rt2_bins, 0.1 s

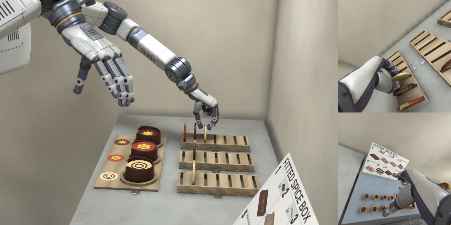R 587 -215 1217, 0 0 -100, 100 0 0, 96, tips 15 -12 123, 21 106 124, 4 106 125, -13 107 122, -28 104 102. L 512 552 877, -1 0 -100, -92 -38 1, 15, tips 15 -32 124, 24 -62 125, 6 -62 125, -10 -40 66, -22 -39 60. Base. Camera 1105 -1005 1511, -40 85 -33, 90 44 2

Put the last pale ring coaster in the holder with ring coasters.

0 128 128 128 128 128 128 0 128 128 128 128 128 128 128 128 128 128 128 128 128 128 128 128 128 128 128 128 128 238 128 128 128 128 129 128 128 128 128 128 128 128 128 128 128 128 128 128
